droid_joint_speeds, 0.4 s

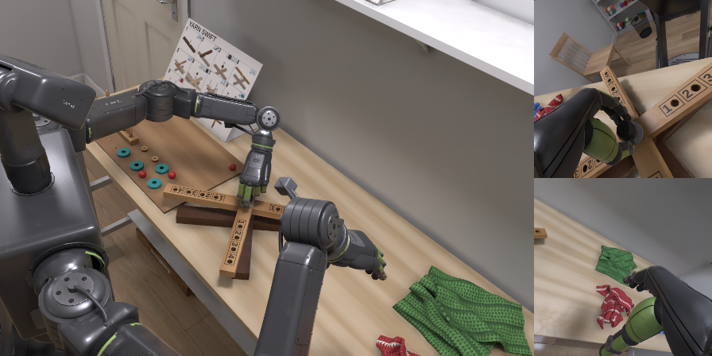R joints 88 66 -51 112 -103 98 -140, 459 -316 366, 0 0 -100, 100 0 0, 96, tips 15 -12 123, 21 106 124, 4 106 125, -13 107 122, -28 104 102. L joints 81 26 -88 56 121 -91 -103, 514 141 114, 0 -1 -100, 66 75 -1, 27, tips 14 -26 124, 25 -67 126, 6 -68 125, -10 -43 56, -22 -41 51. Torso joints 428. Base. Camera 74 -659 1023, 39 63 -67, 89 -45 9

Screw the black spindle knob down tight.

[0.00, 0.00, 0.00, 0.01, 0.00, 0.00, 0.01, 0.00, 0.000, 0.000, 0.000, 0.000, 0.000, 0.000, 0.000, 0.000, 0.000, 0.000, 0.000, 0.000, 0.000, 0.000, 0.000, 0.01, -0.15, -0.01, -0.19, -0.07, -0.25, -0.37, 0.67, -0.001, 0.041, 0.008, 0.003, -0.030, 0.005, 0.000, -0.026, 0.005, 0.000, 0.000, 0.000, 0.000, 0.000, 0.000, 0.001, 0.000, 0.000, 0.000]
